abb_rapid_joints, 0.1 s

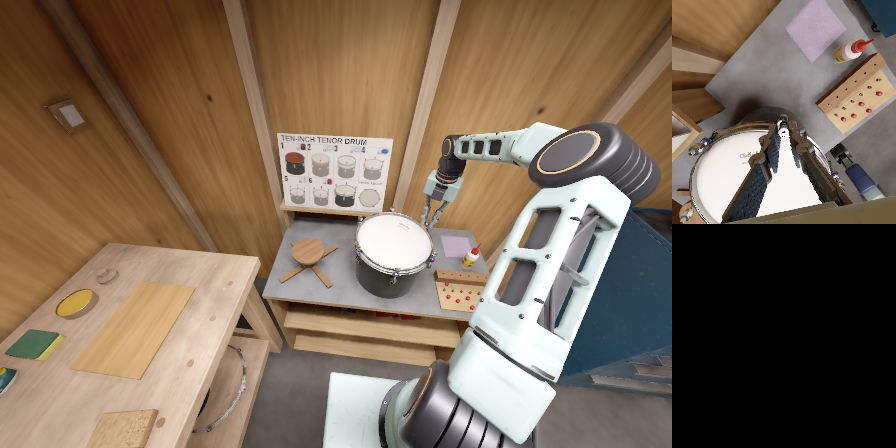R joints 35 51 39 76 -33 64 -144, 611 -129 240, 0 0 -100, -48 -88 0, 15. Torso joints 431. Base. Camera 0 143 809, 70 8 -71, 11 -99 0
MoveAbsJ [35.0,51.3,38.8,76.3,-33.2,63.8,-143.6], vmax, fine, tool0;
g_MoveTo 14.7;
Set_torso [430.8];
Set_base [0.0,0.0,0.0];

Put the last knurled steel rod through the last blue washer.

MoveAbsJ [32.2,50.4,33.7,75.9,-28.9,62.4,-123.2], vmax, fine, tool0;
g_MoveTo 7.9;
